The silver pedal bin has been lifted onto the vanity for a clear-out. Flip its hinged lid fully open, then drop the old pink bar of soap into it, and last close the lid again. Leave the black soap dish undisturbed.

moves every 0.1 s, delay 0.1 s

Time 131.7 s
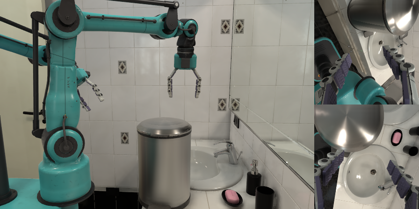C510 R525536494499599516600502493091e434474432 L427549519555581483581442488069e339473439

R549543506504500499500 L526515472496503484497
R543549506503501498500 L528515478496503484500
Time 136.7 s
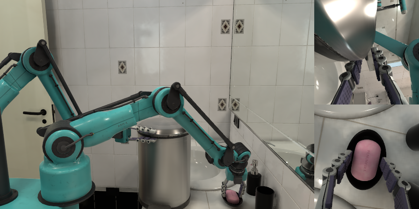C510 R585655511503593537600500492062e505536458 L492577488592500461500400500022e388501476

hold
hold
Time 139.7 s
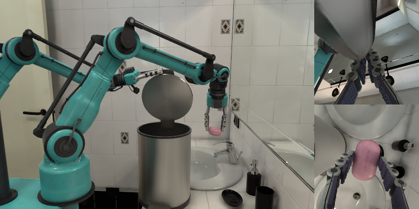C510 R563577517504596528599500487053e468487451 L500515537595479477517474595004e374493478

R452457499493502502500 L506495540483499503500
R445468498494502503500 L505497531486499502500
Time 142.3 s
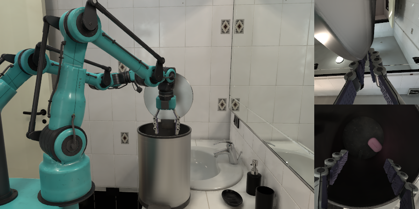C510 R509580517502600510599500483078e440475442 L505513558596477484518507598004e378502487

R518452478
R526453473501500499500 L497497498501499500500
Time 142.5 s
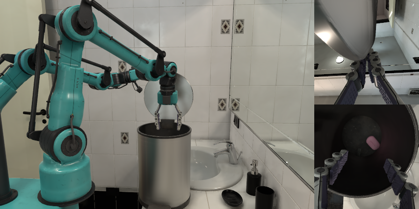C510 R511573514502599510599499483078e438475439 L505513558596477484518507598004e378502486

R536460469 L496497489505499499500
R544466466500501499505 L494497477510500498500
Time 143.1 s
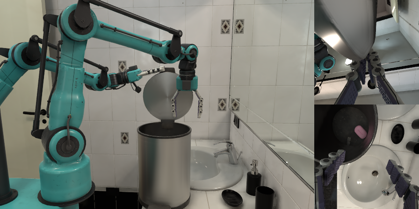C510 R532558499502599511598500482087e439474436 L503513546596477482516489598004e376497481

R554487464499499500500 L488513443526501496500
R551488466 L488517444526501496500
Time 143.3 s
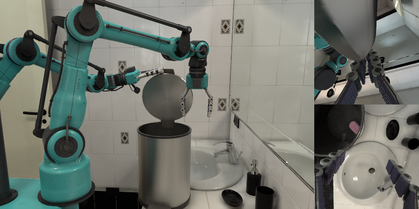C510 R541555493502599510598500482087e444475437 L501515537595478478516474595004e374493477

R542490472 L489521446526501496500
R530493479500500499503 L489525447526501496500
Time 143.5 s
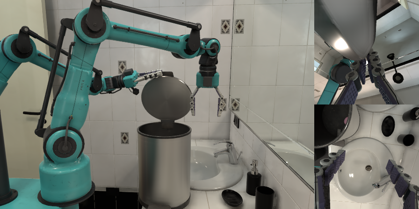C510 R549554488501599510598501483087e449477438 L499518528595479475515460591004e373490474

R517495487500500499500 L489529449525501496500
L490532451525501497500
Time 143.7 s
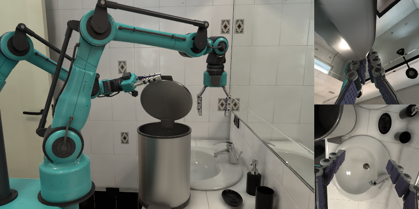C510 R553553485501599510598501483087e453478439 L498521522594480473514451586004e372489471

L490536455525501497500
L491539457526500497500
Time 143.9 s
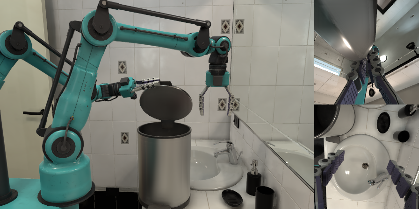C510 R555553484501599510598500483090e454478439 L497526514594481470513439578004e372487469

R499498499 L491543460526500496500
L492545463526500496500
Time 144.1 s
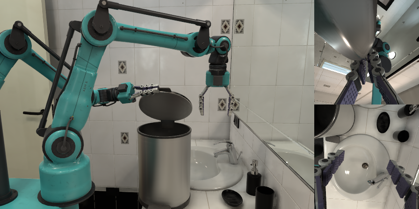C510 R555553484502599510598500483090e454478439 L495534505593484467511426566004e372487468

L492548467526500497500
L493550470526500497500
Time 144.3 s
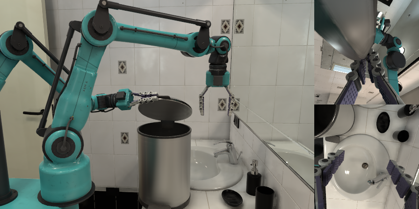C510 R555553484502599510598500483090e454478439 L494541499593487465508417554004e374488468

L494552474526500497500
L494553478526500497500
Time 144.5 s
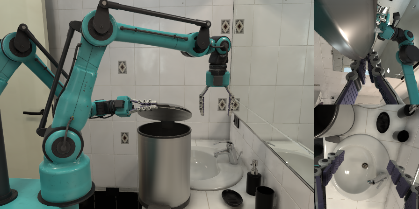C510 R555553484502599510598500483090e454478439 L494549494593490464506409542004e376489469

L495552483524500497500
L496549487522500497500
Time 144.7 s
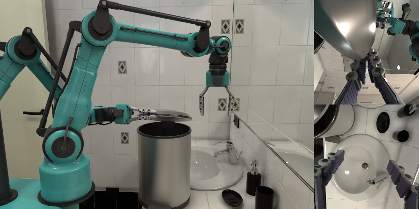C510 R555553484502599510598500483090e454478439 L493558491592493463504404529004e379492470

L497543491519500498500
L497535494516500498500
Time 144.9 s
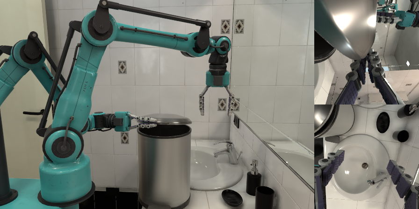C510 R555553484502599510598500483090e454478439 L493566489592495462502401517004e383495472

L498527497513501499500
L498520498509500499500
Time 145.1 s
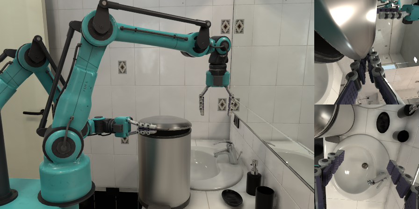C510 R555553484502599510598500483090e454478439 L492572488592498462501400508004e385498474

L498513499506500500500
L498508500504500500500
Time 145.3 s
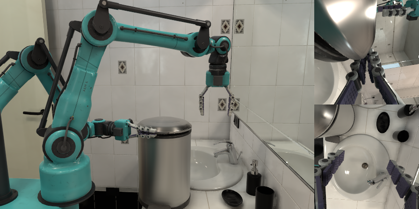C510 R555553484502599510598500483090e454478439 L492574487592499462500400504004e387500475

hold
hold
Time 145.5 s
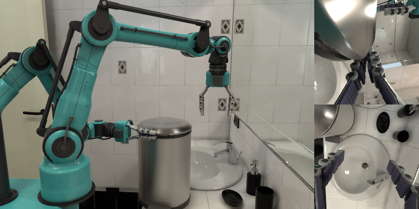C510 R555553484502599510598500483090e454478439 L492576487592500461500400501004e388501475

L498499500
hold
hold
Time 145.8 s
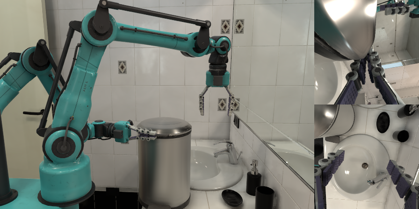C510 R555553484502599510598500483090e454478439 L492577487592500461500400500004e388501476

L498498500500500500520
hold
hold
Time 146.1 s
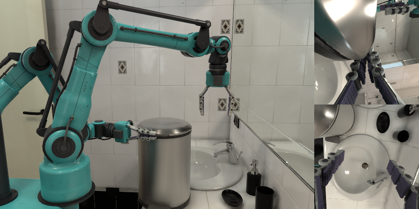C510 R555553484502599510598500483090e454478439 L492577487592500461500400500004e388501476

hold
hold
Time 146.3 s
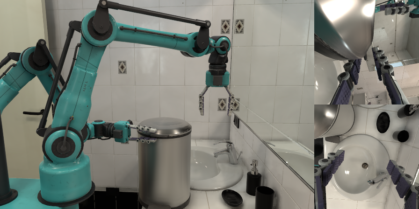C510 R555553484502599510598500483090e454478439 L492577488592500461500400500026e388501476

hold
L497499499500500500507
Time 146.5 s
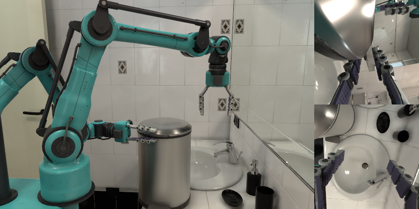C510 R555553484502599510598500483090e454478439 L492577488592500462500400500026e388501476

L491499499
L482497499500500500518
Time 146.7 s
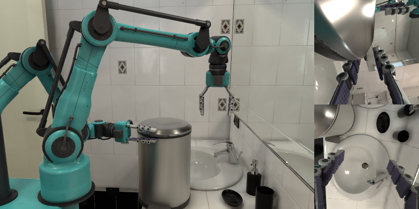C510 R555553484502599510598500483090e454478439 L492577488592500461500400500033e388501476

L472495500
L464491501501500500526
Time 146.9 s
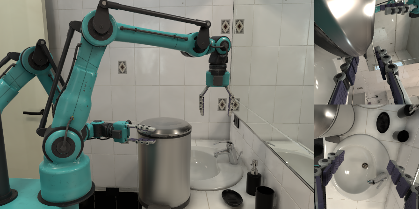C510 R555553484502599510598500483090e454478439 L490577488592500461500400501044e387501476

L458486503
L455481504500501500517
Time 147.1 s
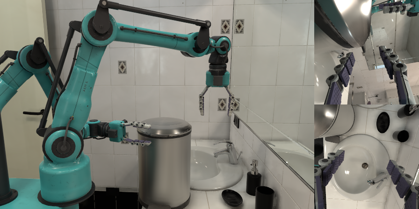C510 R555553484502599510598500483090e454478439 L485576488592500462500400500063e384499476

L455477504
L461478504
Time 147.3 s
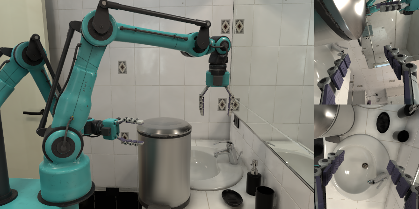C510 R555553484502599510598500483090e454478439 L478573489592500462500400500080e380496476

L469482503500500499500
L479487502
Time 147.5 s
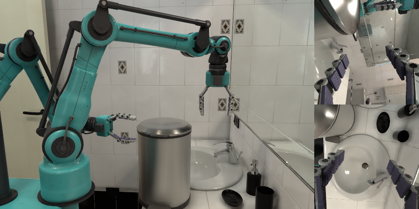C510 R555553484502599510598500483090e454478439 L471570490592501461501400500080e375492475

hold
hold
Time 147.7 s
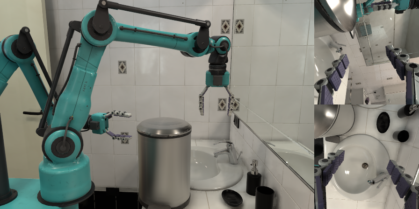C510 R555553484502599510598500483090e454478439 L468568490592500461500400500080e372490475

hold
hold
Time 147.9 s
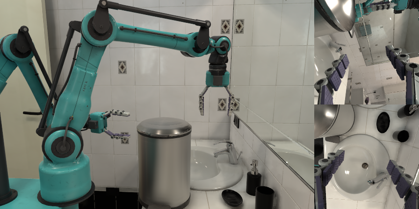C510 R555553484502599510598500483090e454478439 L466567490592500461500400500080e372490474

hold
hold
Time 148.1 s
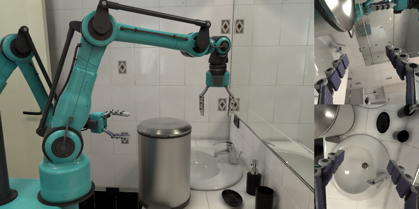C510 R555553484502599510598500483090e454478439 L466567490592500461500400500080e372490474

hold
hold
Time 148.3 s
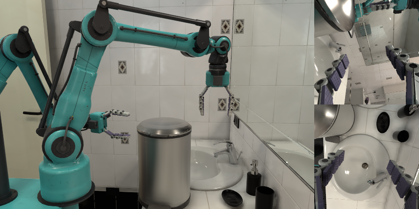C510 R555553484502599510598500483090e454478439 L466567490592500461500400500080e372490474

hold
hold
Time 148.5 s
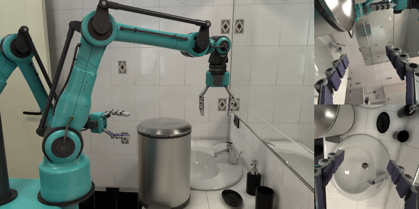C510 R555553484502599510598500483090e454478439 L466567490592500461500400500080e372490474

done
